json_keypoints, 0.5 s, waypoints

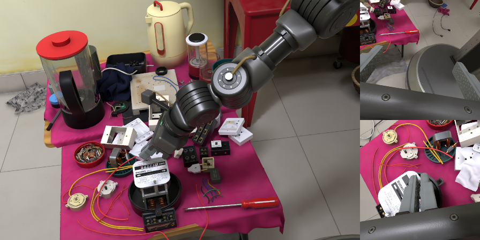R 453 -379 129, 61 -19 -77, -29 -96 0, 5. L 368 46 311, -45 -74 -49, -87 50 5, 110. Camera 371 296 808, -1 -75 -66, -99 8 -9
{"right": {"points": [379.1, -356.6, 221.3, 456.4, -367.1, 129.2, 449.1, -390.6, 129.1]}, "left": {"points": [422.9, 134.8, 369.8, 312.1, 77.9, 314.0, 424.8, 13.4, 307.4]}}

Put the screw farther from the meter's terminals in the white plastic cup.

{"right": {"points": [375.5, -361.2, 232.4, 452.1, -374.2, 140.4, 446.1, -393.5, 140.4]}}
